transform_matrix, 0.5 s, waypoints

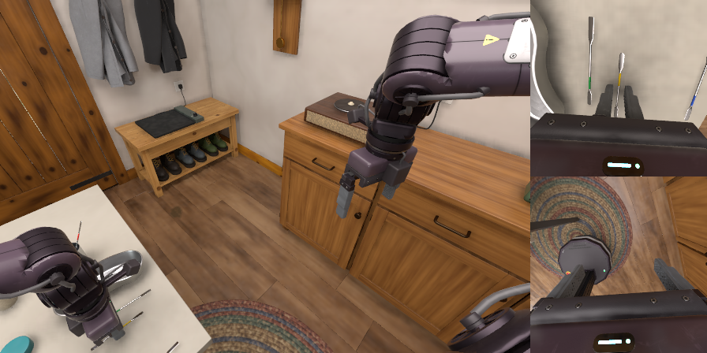R 357 -368 278, 0 0 -100, 0 -100 0, 110. L 464 171 12, 0 0 -100, -95 -32 0, 17. Base. Camera 132 -38 616, 70 -34 -63, -43 -90 0
right matrix: 1.000 -0.002 0.000 0.357 -0.002 -1.000 -0.002 -0.368 0.000 0.002 -1.000 0.278; gripper: 0.110
left matrix: 0.317 -0.949 0.000 0.464 -0.949 -0.317 -0.001 0.171 0.001 0.000 -1.000 0.012; gripper: 0.017
base: 0.000 0.000 0.000

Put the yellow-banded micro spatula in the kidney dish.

right matrix: 1.000 -0.002 0.000 0.357 -0.002 -1.000 -0.002 -0.367 0.000 0.002 -1.000 0.278
left matrix: 0.317 -0.949 0.001 0.464 -0.949 -0.317 -0.001 0.171 0.002 0.000 -1.000 0.014; gripper: 0.000
